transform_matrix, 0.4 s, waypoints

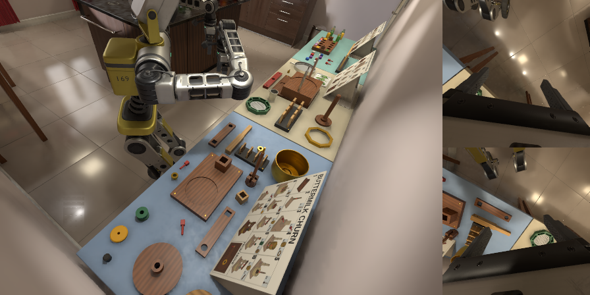R 340 41 1055, 0 0 -100, 0 100 0, 110. L 320 379 1036, 0 0 -100, 0 100 0, 110. Base. Camera 137 -863 1581, 19 64 -74, 98 -15 12
right matrix: -1.000 0.001 -0.003 0.340 0.001 1.000 0.000 0.041 0.003 0.000 -1.000 1.055; gripper: 0.110
left matrix: -1.000 0.001 -0.003 0.320 0.001 1.000 0.000 0.379 0.003 0.000 -1.000 1.036; gripper: 0.110
base: 0.000 0.000 0.000

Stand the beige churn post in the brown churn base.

right matrix: -1.000 0.001 0.000 0.338 0.001 1.000 0.000 0.041 0.000 0.000 -1.000 1.056
left matrix: -1.000 0.001 0.000 0.319 0.001 1.000 0.000 0.379 0.000 0.000 -1.000 1.037
base: 0.001 0.000 -0.053
